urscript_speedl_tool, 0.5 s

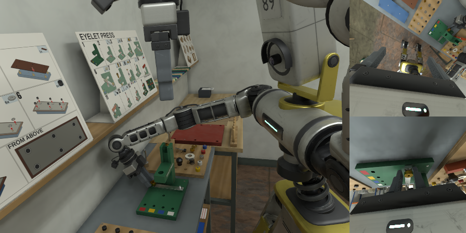R -152 561 757, 50 86 -4, 7 0 100, 28. L -22 82 382, 0 100 0, -4 0 100, 110. Base. Camera 1429, -3 35 94, 100 8 0

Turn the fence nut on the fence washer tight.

speedl(in_tool([-0.026, -0.001, 0.015, 0.00, 0.00, 0.00]), a=5) # right
rq_move(254) # right
speedl(in_tool([0.000, 0.000, 0.000, 0.00, 0.00, 0.00]), a=5) # left
rq_move(0) # left
set_base([0.000, 0.000, 0.000])
